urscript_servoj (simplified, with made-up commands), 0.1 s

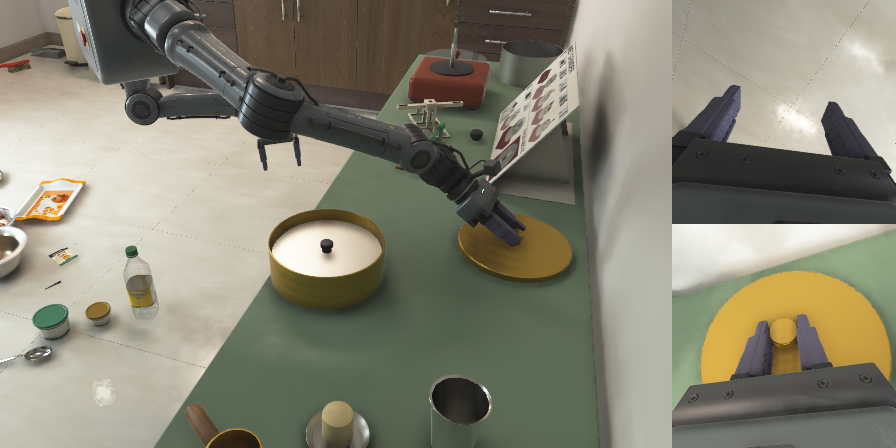R joints 35 74 -55 68 -17 -39 -67, 531 -796 707, 47 -70 -54, -83 -56 0, 31. L joints -3 -6 -27 97 3 -91 87, 386 3 536, 5 -16 -99, -89 44 -11, 94. Torso joints 219. Base. Camera -236 -1408 1352, 41 72 -56, 87 -50 0
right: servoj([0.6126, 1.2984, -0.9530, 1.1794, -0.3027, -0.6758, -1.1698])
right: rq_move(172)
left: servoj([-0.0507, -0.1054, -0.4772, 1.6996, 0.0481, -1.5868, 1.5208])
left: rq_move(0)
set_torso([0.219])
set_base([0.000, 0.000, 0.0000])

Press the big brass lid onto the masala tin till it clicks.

right: servoj([0.6158, 1.2959, -0.9524, 1.1724, -0.3044, -0.6733, -1.1743])
right: rq_move(255)
left: servoj([-0.0499, -0.1062, -0.4775, 1.6986, 0.0482, -1.5868, 1.5210])
set_base([0.000, 0.000, 0.0001])
